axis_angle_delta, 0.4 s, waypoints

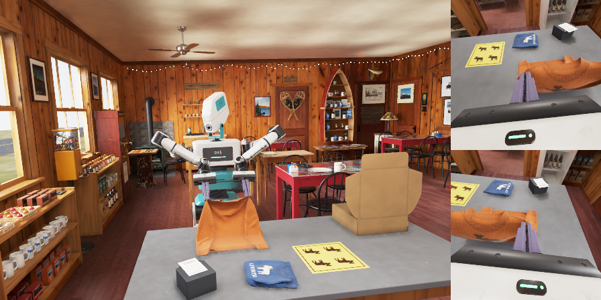R 549 -110 199, 80 0 -60, -3 -100 -4, 4. L 549 117 200, 80 0 -60, 3 -100 5, 4. Base. Camera 2109 -195 672, -98 12 -13, 13 99 -4

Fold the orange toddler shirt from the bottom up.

right position: 3.0 0.0 4.3; rotation: 0.47 0.88 0.00 0.5; gripper: 0.0
left position: 3.0 -0.1 4.2; rotation: 0.47 0.88 0.00 0.5; gripper: 0.0
